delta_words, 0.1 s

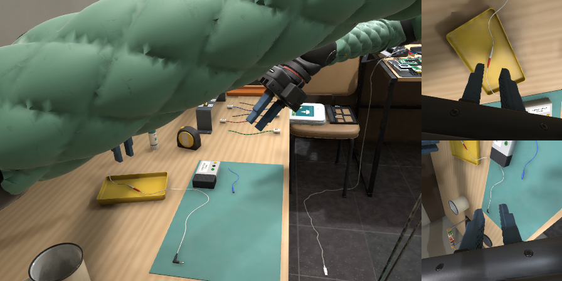R 85 332 703, -67 70 -26, 64 72 26, 23. L -244 408 721, 0 100 0, 63 0 78, 23. Camera 1314, -3 47 88, 100 6 0

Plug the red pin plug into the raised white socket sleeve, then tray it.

R right 0 L up 27 tipaway 0
